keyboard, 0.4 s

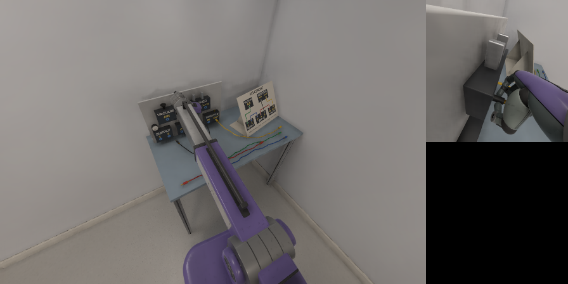R -126 591 846, -17 92 36, 90 0 43, 0, tips 13 35 104, 19 61 103, 7 32 70, -8 29 64, -18 31 57. Base. Camera 775, 0 72 70, 100 0 0

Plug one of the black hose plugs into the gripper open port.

> d6 r10 s15 z5 thumb 4 -5 -1 index -2 8 2 middle 0 2 10 ring -1 0 6 little -1 1 7
